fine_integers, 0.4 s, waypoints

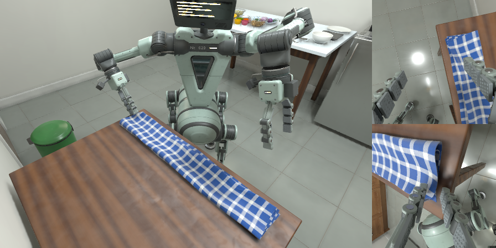R 404 -313 790, 37 44 -82, -62 -54 -57, 26. L 735 169 947, 32 20 -92, 69 -72 8, 100. Camera 1164 -86 1339, -77 1 -63, -1 100 2
40431,-31287,78960,-23316,10173,-2329,2621,73499,16863,94733,-27894,-11515,-5935,9998

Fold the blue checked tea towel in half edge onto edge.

41288,-30451,78860,-23314,10160,-2337,2623,73511,16863,94725,-27895,-11517,-5928,9996
